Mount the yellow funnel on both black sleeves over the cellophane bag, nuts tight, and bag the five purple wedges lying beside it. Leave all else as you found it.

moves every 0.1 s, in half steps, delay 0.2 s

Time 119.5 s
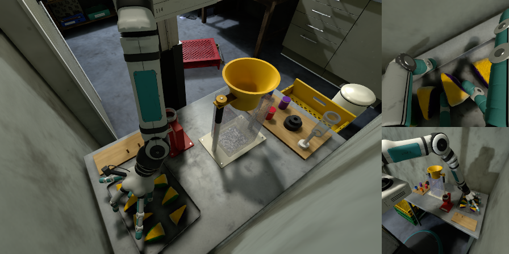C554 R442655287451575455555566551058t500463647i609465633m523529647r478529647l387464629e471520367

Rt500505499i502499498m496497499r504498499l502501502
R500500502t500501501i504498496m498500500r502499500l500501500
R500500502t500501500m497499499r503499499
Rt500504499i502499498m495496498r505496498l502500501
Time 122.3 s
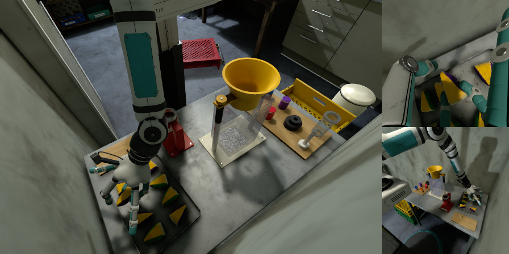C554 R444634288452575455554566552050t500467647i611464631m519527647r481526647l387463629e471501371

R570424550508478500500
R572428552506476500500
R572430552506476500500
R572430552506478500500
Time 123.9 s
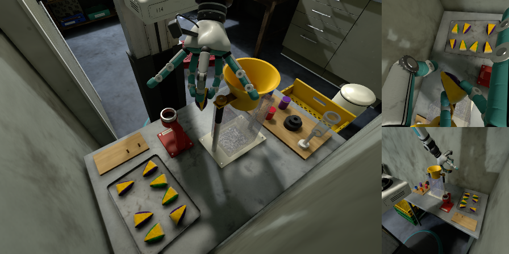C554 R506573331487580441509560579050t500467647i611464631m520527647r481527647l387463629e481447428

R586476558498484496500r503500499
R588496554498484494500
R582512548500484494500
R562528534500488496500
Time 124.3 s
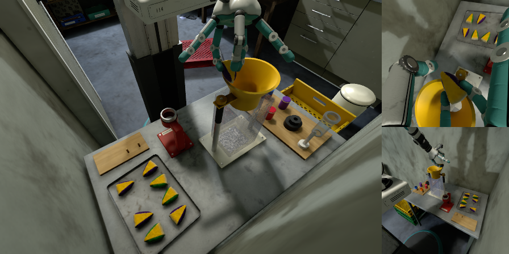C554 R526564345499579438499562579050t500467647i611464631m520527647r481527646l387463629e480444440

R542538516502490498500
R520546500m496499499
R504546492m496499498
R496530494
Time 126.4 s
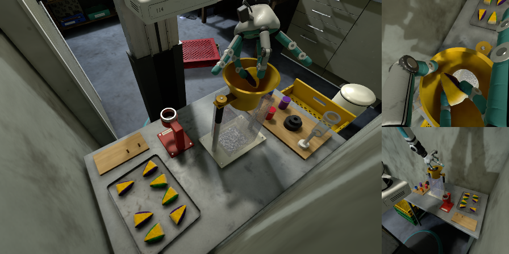C554 R539576349506579439493561579050t500467647i611464631m520527646r481527647l387463629e489448433

hold
hold
hold
Rm497499499
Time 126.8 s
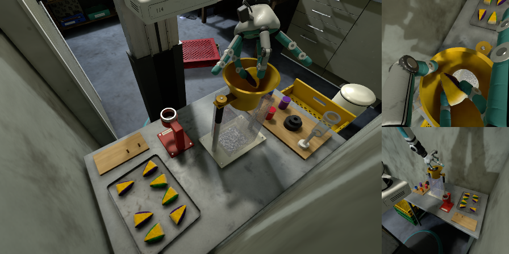C554 R539576349506579439493561579050t500467647i611464631m519527647r480526647l387463629e489448433

hold
Rr504500499
Rr504500498
Rm497499499
hold
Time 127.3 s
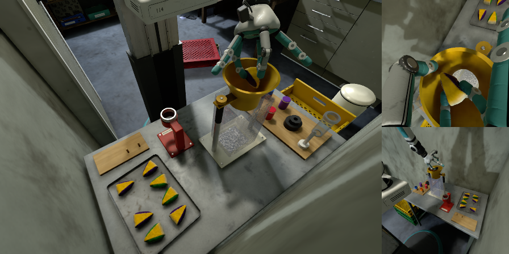C554 R539576349506579439493561579050t500467647i611464631m519527647r481526647l387463629e489448433

Rr503500499
hold
hold
Rr503500500
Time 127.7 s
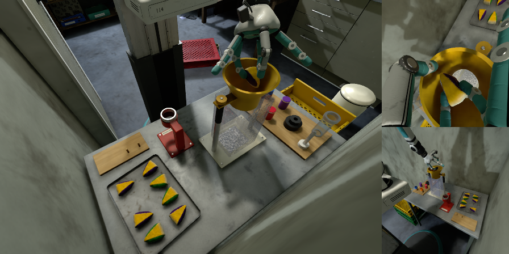C554 R539576349506579439493561579050t500467647i611464631m519526647r481527646l387463629e489448433

hold
Rm497500499
hold
hold
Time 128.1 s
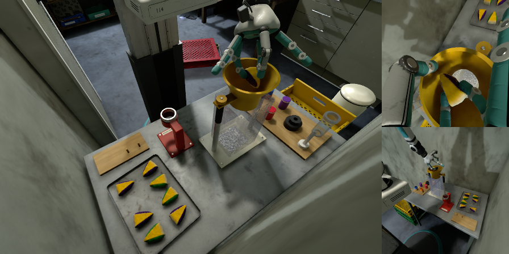C554 R539576349506579439493561579050t500467647i611464631m519526647r480527646l387463629e489448433

hold
hold
Rr504499500
hold
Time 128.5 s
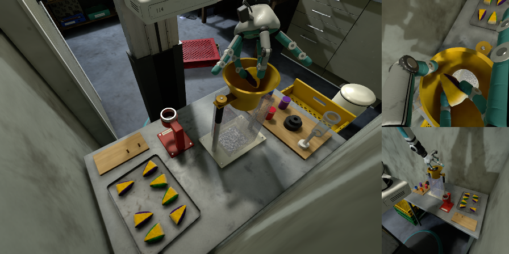C554 R539576349506579439493561579051t500467647i611464631m519527646r480527647l387463629e489448433

hold
Rr504499499
hold
Rt500498500m498501499r503500499
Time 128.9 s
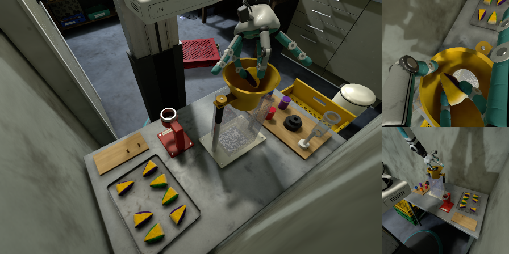C554 R539576349506579439493561579050t500467647i611464631m519527646r480527647l387463629e489448433

R496496502t500495500m501504499r500504499
Rt500492500m503508500r497508499
Rt500490500m506511500r495511499
Rt500489500m508513500r492513499
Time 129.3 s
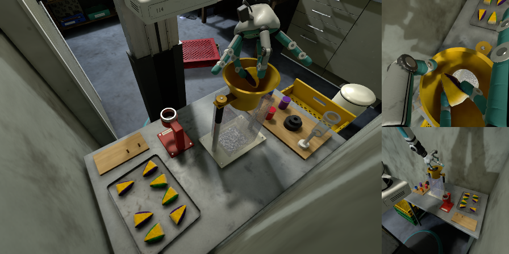C554 R539576349506579439493561579056t500464647i611464631m521529646r480529647l387463629e489447433

Rt500489500m509514499r490514499
Rt500489500m507509500r492509500
Rt500489499m506506500r493506500
R496492502t500489500m506505501r494506501
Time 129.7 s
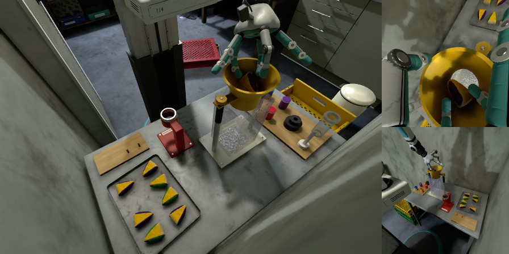C554 R539576349506579439493561579088t500450647i611464631m530544646r470544646l387463629e489447433

R496476506t500489500m506507501r494507501
R490458506498504498500t500491500m506507500r494507500
R474448498498514494500
R456450484500522490500
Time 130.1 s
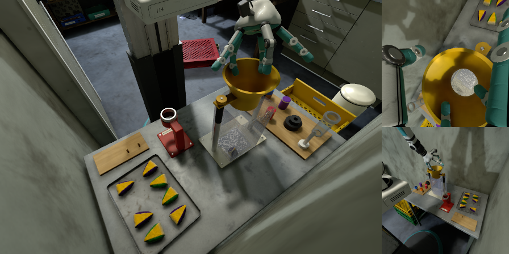C554 R539572350506579439493562579111t500436647i611464631m537552647r463552647l387463629e488447434

R434462468502532486500r499501500
R416476458504538484500
R408492452504540484500
R406510452504540484500
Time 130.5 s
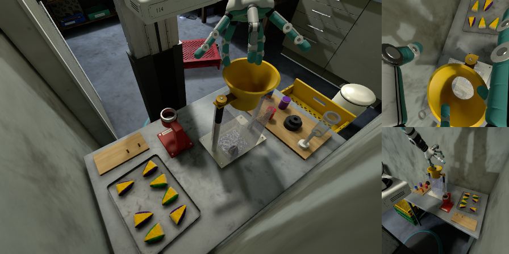C554 R526563344500579439518560578120t500432647i611464631m540555647r460555646l387463629e479444440

R406524452502538486500
R410534454502534492500
R414546458504528498500
R418556460504522502500
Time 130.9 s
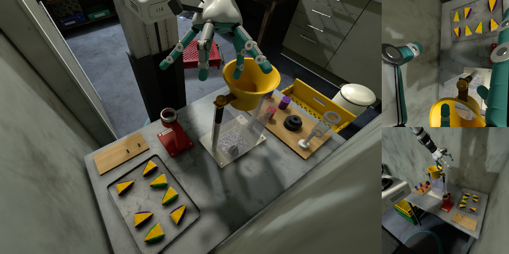C554 R506568334491581442545555571120t500432647i611464631m540555647r460555646l387463629e478445434

R420560462504518506500
R422562464504516508500
R424562464504516508500
R424564466504516508500
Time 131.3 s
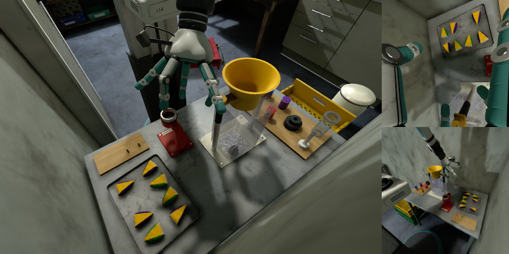C554 R490579326482583447552554566120t500432647i611464631m540555647r460555646l387463629e479448423

R422564466502514508500
R422564466502514508500
R424564468502514508500
R424564468500514508500
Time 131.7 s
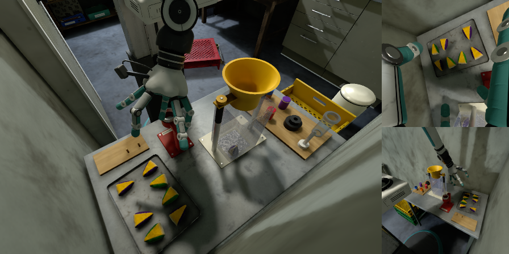C554 R474594318471583452557555561120t500432647i611464631m540555647r460555646l387463629e479457407

R424564466500514508500
R424566466498514508500
R426566468498512510500
R426566470498512510500
